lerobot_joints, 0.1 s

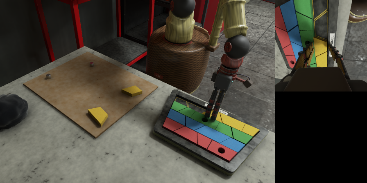R joints -51 13 34 93 -10 33 145, 410 426 56, 14 2 -99, -99 -8 -14, 60. Torso joints 103. Base. Camera 1138 609 709, -60 -49 -64, -65 76 2
{"j1.pos": -51.0, "j2.pos": 13.0, "j3.pos": 34.5, "j4.pos": 93.4, "j5.pos": -10.5, "j6.pos": 33.3, "j7.pos": 144.8, "grip.pos": 45, "t1.pos": 103.4, "forward.pos": 0.0, "left.pos": 0.0, "turn_left.pos": 0.0}

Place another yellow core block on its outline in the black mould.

{"j1.pos": -51.0, "j2.pos": 12.8, "j3.pos": 34.3, "j4.pos": 93.5, "j5.pos": -10.4, "j6.pos": 33.5, "j7.pos": 144.7, "grip.pos": 50, "t1.pos": 103.4, "forward.pos": 0.0, "left.pos": 0.0, "turn_left.pos": 0.0}
